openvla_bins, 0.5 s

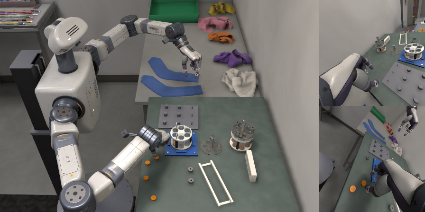R -12 183 1348, 5 74 67, 27 -66 70, 20, tips 15 22 124, 15 72 126, 6 44 74, -10 40 66, -22 39 59. L 152 -149 1534, 2 92 38, -79 -22 57, 23, tips 15 -21 124, 15 -74 126, 7 -43 74, -10 -40 66, -22 -39 59. Camera 1069, -4 -76 -65

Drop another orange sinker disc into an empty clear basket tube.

127 139 136 128 123 124 53 128 128 128 128 128 128 128 128 128 128 128 128 128 128 128 128 128 128 128 128 128 61 128 128 128 128 128 128 128 128 128 128 128 128 128 128 128
